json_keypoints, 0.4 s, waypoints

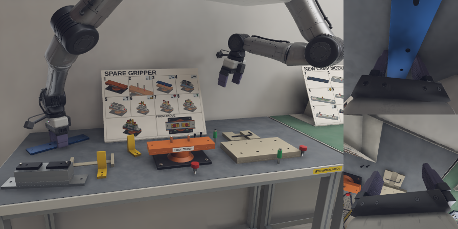R 189 -233 209, 23 0 -97, 0 -100 0, 94. L 495 418 13, 0 0 -100, 100 2 0, 56. Base. Camera -469 724 392, 70 -65 -28, -68 -73 0
{"right": {"points": [161.4, -232.8, 325.7, 188.6, -176.2, 208.6, 188.4, -290.2, 209.0]}, "left": {"points": [495.9, 417.7, 132.9, 533.1, 418.4, 12.8, 457.6, 416.9, 13.1]}, "base": [0.0, 0.0, 0.000]}

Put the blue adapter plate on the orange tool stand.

{"right": {"points": [161.5, -232.8, 325.7, 188.7, -176.2, 208.7, 188.5, -290.2, 209.0]}, "left": {"points": [495.8, 417.4, 164.2, 528.1, 418.1, 44.1, 462.5, 416.6, 44.4]}}
